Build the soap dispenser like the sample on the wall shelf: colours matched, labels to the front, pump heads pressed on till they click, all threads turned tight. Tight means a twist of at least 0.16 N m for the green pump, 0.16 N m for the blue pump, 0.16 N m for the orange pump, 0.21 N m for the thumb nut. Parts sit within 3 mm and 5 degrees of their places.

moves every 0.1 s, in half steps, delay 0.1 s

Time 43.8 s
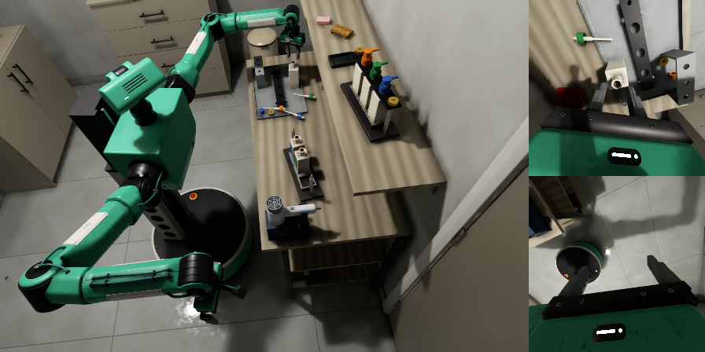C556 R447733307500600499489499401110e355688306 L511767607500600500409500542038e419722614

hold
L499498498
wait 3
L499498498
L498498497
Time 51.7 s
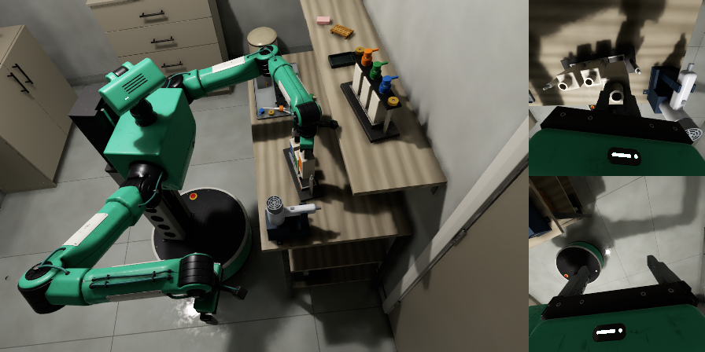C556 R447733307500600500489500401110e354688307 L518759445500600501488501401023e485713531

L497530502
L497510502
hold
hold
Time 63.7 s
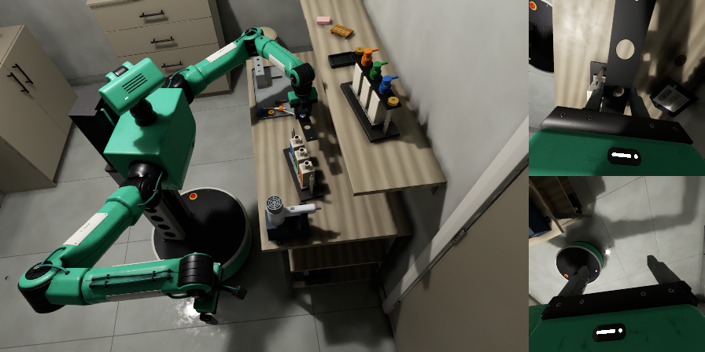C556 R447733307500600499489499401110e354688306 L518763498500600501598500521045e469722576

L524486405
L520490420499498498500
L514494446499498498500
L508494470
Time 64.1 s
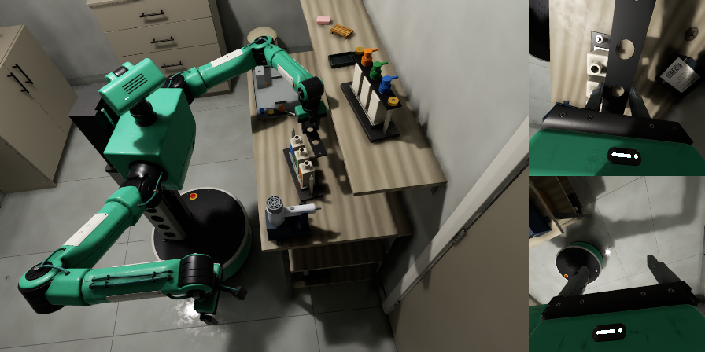C556 R447733306500600500489500401110e354688306 L523760477500600501597500524045e479720557

L501496487
hold
hold
hold
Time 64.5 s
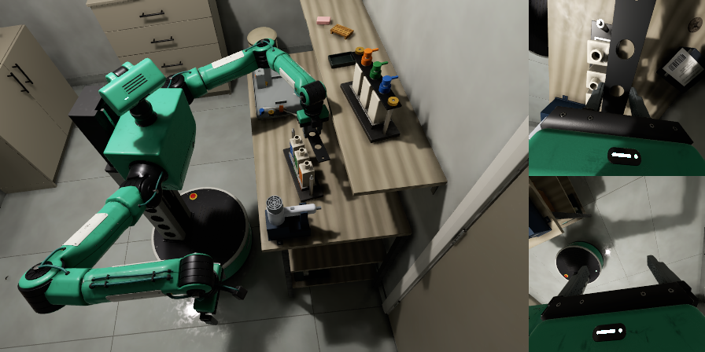C556 R447733307500600500489500401110e354688307 L525760472501600500597499524045e481720553

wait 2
L499498506
hold
L498498504
hold
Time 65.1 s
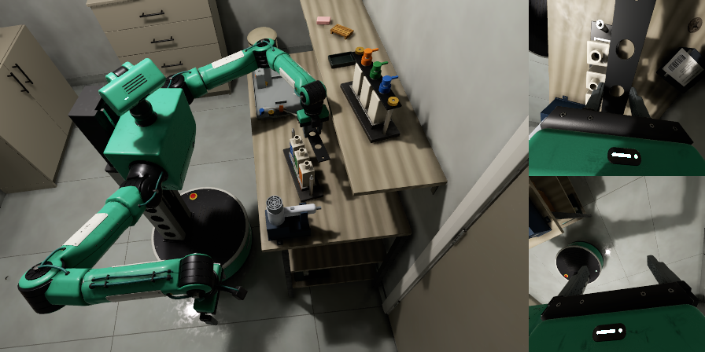C556 R447733307500600500489500401110e354688307 L525760473500600500597500524045e481720553

hold
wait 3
L483512490
L467526477
L462530470503500500500e505504487
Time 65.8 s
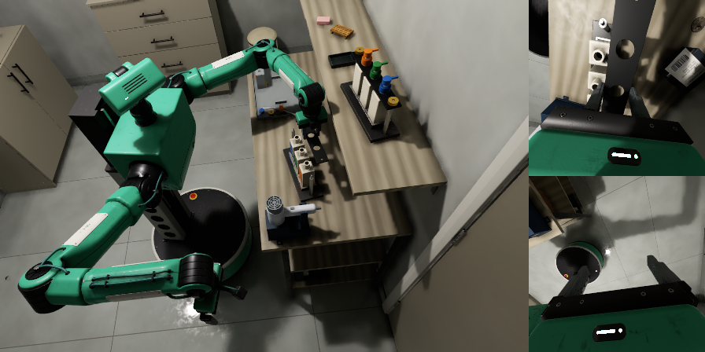C556 R447733307500600500489500401110e354688306 L522762471500600500597500524045e481720553

L465526471e508504480
L468524476
L473522482498502501500
L483514490
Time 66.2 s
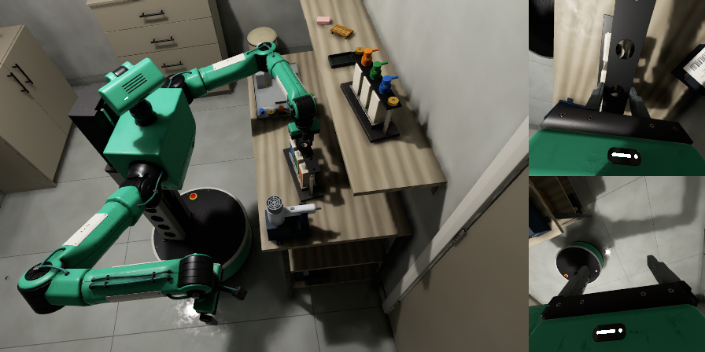C556 R447733306500600500489500401110e354688306 L516768465500600502597499524045e482722550

L488506494500500500500
hold
hold
hold
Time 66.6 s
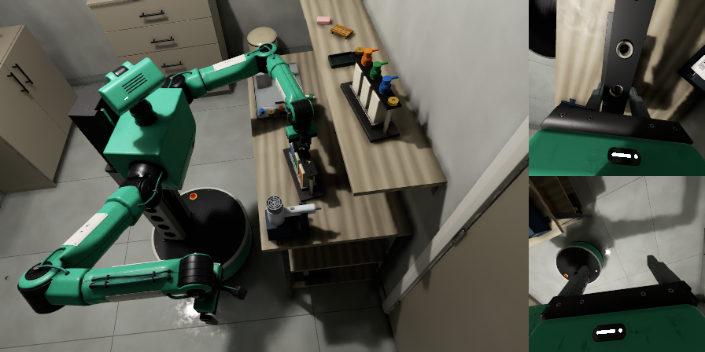C556 R447733307500600500489500401110e354688306 L513770463500600501597500524045e482723550

hold
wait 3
L498510501
L498520501
L497524502
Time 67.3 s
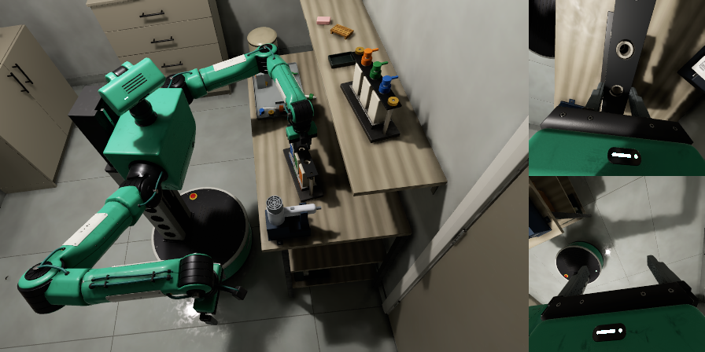C556 R447733307500600500489500401110e354688306 L513772463500600501597500524045e482724550

L497522502
L498524501
L500522503
L500512503
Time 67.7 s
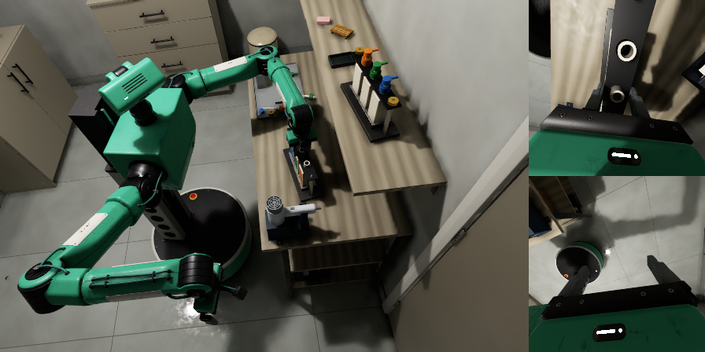C556 R447733307500600500489500401110e354688306 L513777463500600501597500524045e483727550

hold
hold
hold
L498502501500500500515
hold
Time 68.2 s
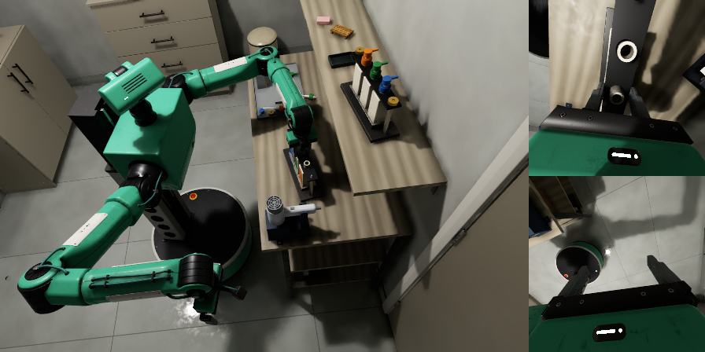C556 R447733307500600500489500401110e354688306 L514778463500600501597499524047e483727550

hold
hold
L497498502
hold
hold
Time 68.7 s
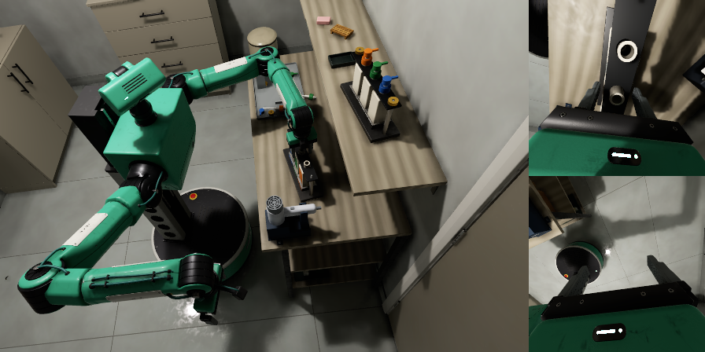C556 R447733307500600500489500401110e354688306 L513779463500600501597500524060e483727550

L500480503
L497458507500498500497
L490444524500482500500
L482442547500462500497
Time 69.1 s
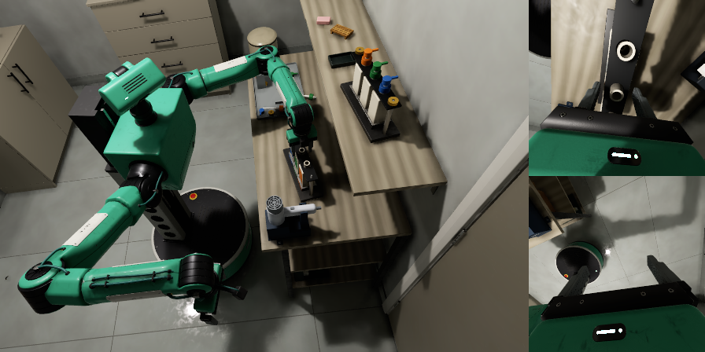C556 R447733307500600500489500401110e354688306 L513774463500600501597500524057e482725550

L473452577500438500500
L465468597500420500496
L461484608500412500500
L460496611500410500497e440492596
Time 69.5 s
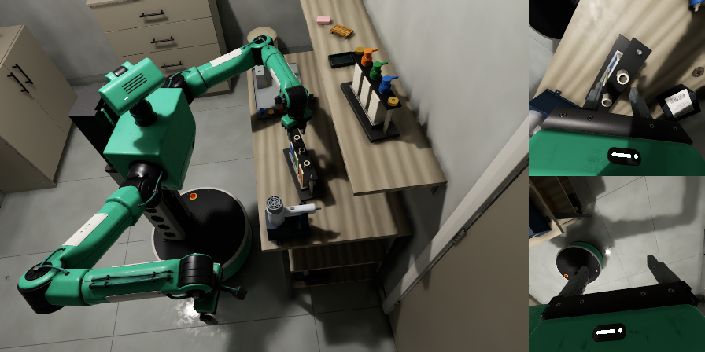C556 R447733307500600500489500401110e354688306 L508765478500600501577499563050e476721564

L461510608500410500500e435500592
L461520608501410502497
L462528607501412502500
L462536607500412500500
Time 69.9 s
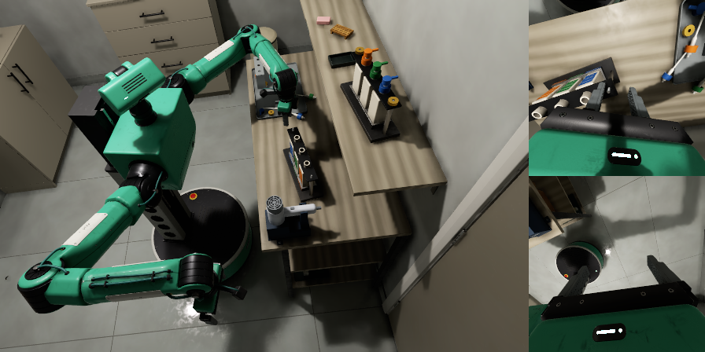C556 R447733307500600500489500401110e354688306 L500766502500600500520500598044e462722586

L464544598500416500500
L464552598501416502497
L466558594501418502500
L466562592502418499500
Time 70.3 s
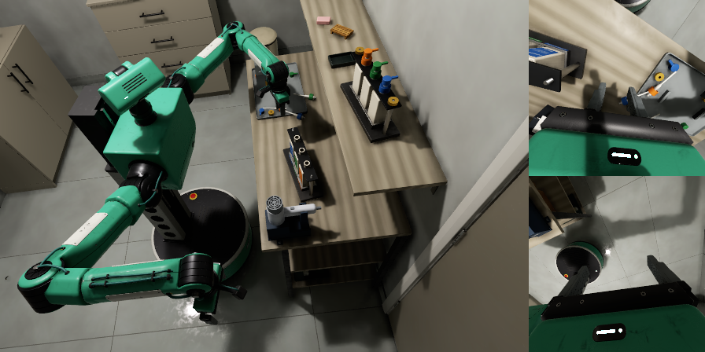C556 R447733307500600500489500401110e354688306 L492776525500600500455500590041e443727602

L466562592502418499500
L466562592501420502500
L470556579500430500500
L475548569500440500500
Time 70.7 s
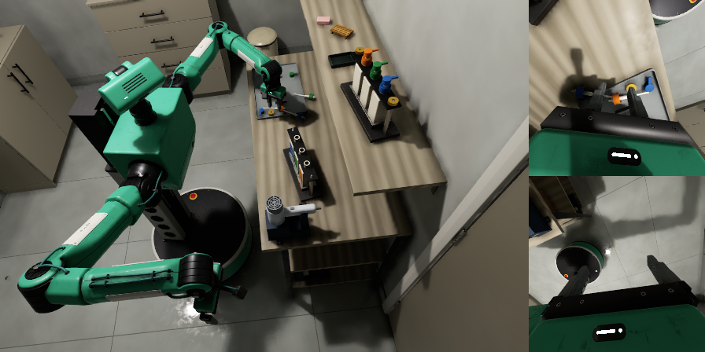C556 R447733307500600500489500401110e355688306 L485790545500600500411500546041e422732613

L483532549500456500500
L489518530500474500500
L494508512500488500500
hold
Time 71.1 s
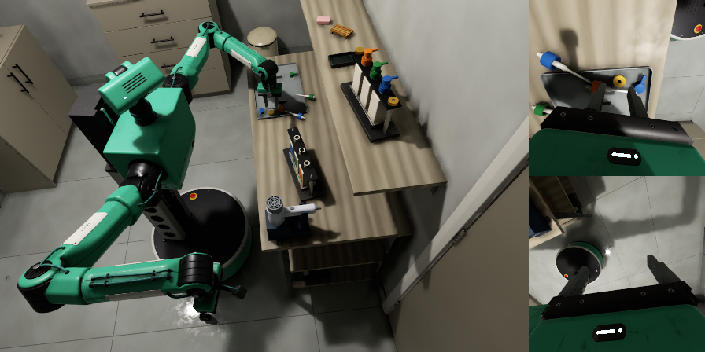C556 R447733307500600499489500401110e355688306 L481798556500600500401500513041e411733616

hold
hold
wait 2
L499498498
hold
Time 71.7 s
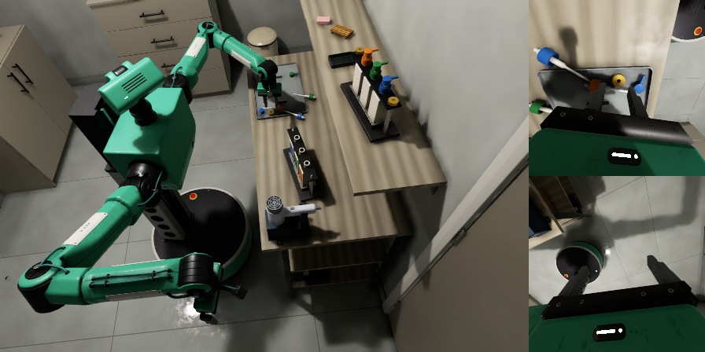C556 R447733307500600499489500401110e355688306 L481798557500600500401500512041e411733616

hold
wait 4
L494516502
L490532502
L492524503
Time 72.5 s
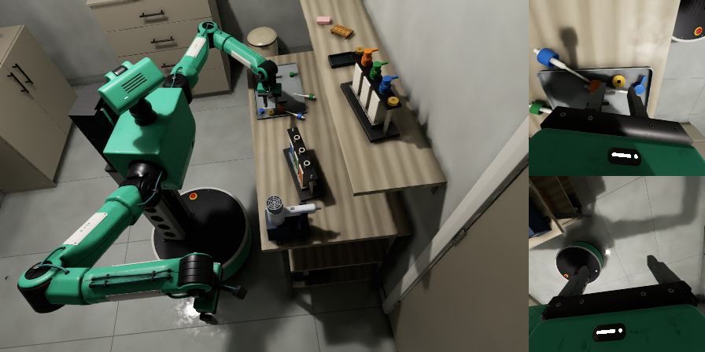C556 R447733307500600499489500401110e355688306 L481800556500600500401500512041e411733616

hold
hold
hold
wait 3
L498510501
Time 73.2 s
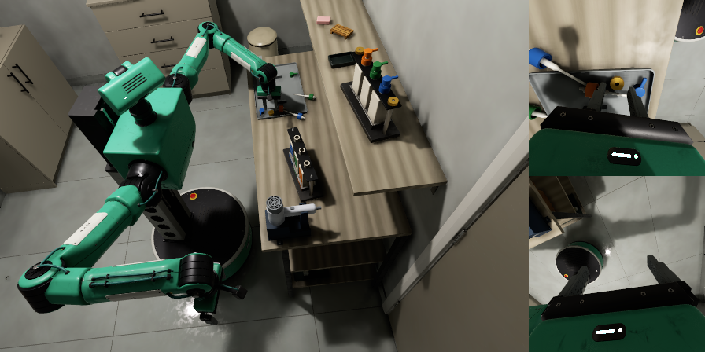C556 R447733307500600499489500401110e355688306 L480803557500600500401500512041e411733616

L497520500
L497524500
L498524501
L498524501
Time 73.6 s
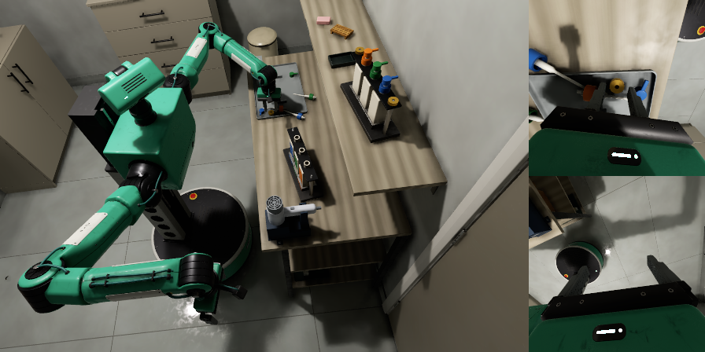C556 R447733307500600499489500401110e355688306 L480807557500600500401500512041e411734616

L500522500
L498514501
hold
hold
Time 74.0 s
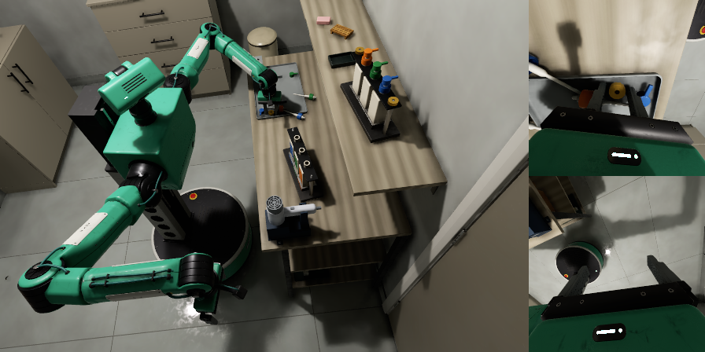C556 R447733307500600499489500401110e355688306 L480811557500600500401500512041e412734616

L499498498500500500460
hold
hold
hold
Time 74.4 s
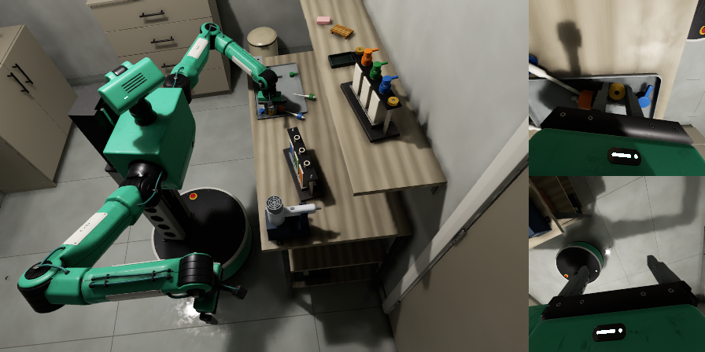C556 R447733307500600499489500401110e355688306 L480811557500600500401500512029e412734616

hold
hold
L498484501
L499466498
L500450486
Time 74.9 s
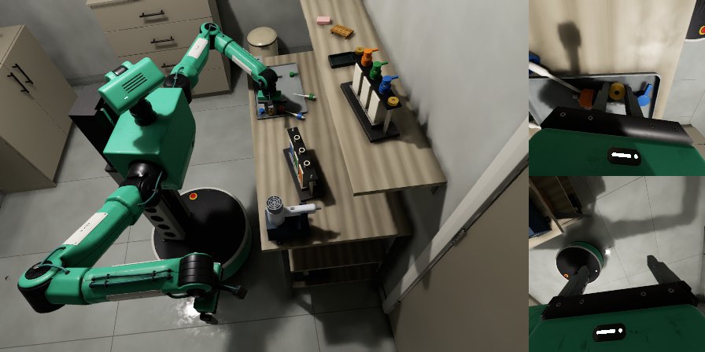C556 R447733307500600499489500401110e355688306 L480809557500600500401500512029e412734616

L502438467
L505436438e550490487
L508440414501500502500e577488478
L510442403501498502500e590490469
